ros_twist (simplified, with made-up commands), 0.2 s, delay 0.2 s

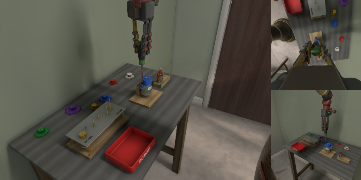R 638 -290 263, 0 1 -100, 92 -40 -1, 32. Camera 440 419 550, 26 -80 -55, -96 -29 -3

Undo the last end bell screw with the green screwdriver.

twist: {linear: {x: -0.009, y: -0.002, z: 0.000}, angular: {x: 0.01, y: -0.01, z: 2.09}}
gripper: {position: 0.000}
